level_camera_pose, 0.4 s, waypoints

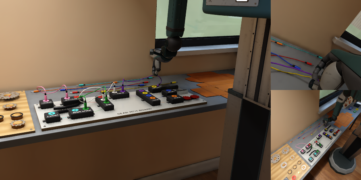R 101 358 1363, -23 97 8, -10 -11 99, 0, tips 18 39 107, 19 50 108, 7 42 65. Base. Camera 426, 1 31 95, 100 -2 0
R525589591477597508490489599000t500500500i500500500m500500500 B500500500

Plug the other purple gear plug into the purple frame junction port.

R535591596496600506474493596000t500505497i501494496m500502499
